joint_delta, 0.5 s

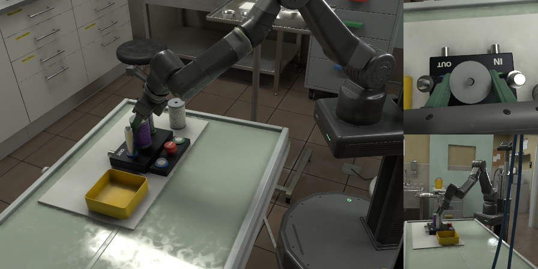R joints -20 54 63 -30 44 62, 777 116 115, 45 -21 -87, -41 -91 1, 56. Torso joints 455. Camera 633 1154 783, -3 -82 -57, -100 6 -4

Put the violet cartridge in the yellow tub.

R499453456537580445494
